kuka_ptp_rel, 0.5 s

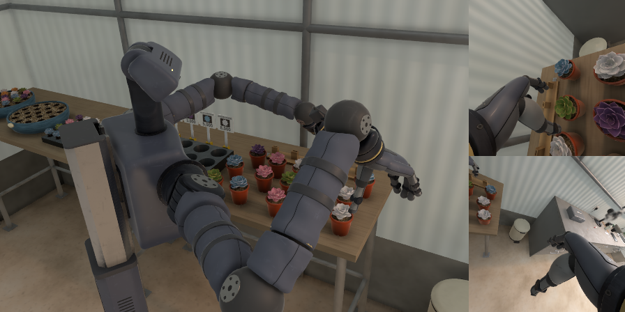R joints 62 100 -19 113 101 -92 20, 365 -451 389, 0 0 -100, 100 0 0, 96, tips 15 -12 123, 21 106 124, 4 106 125, -13 107 122, -28 104 102. L joints 98 20 -104 81 60 -64 48, 670 70 141, 9 26 -96, -95 32 0, 83, tips 15 2 124, 24 -96 125, 6 -96 125, -10 -40 66, -22 -39 59. Torso joints 649. Base. Camera -157 -937 875, 36 79 -49, 89 -44 -6

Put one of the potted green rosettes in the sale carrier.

R: PTP_REL {A1 -0.09, A2 -0.12, A3 0.04, A4 -0.08, A5 -0.10, A6 -0.03, A7 -0.01}
L: PTP_REL {A1 -1.90, A2 0.11, A3 -0.58, A4 0.22, A5 -2.15, A6 0.96, A7 1.39}
L: GRIP(83.2)
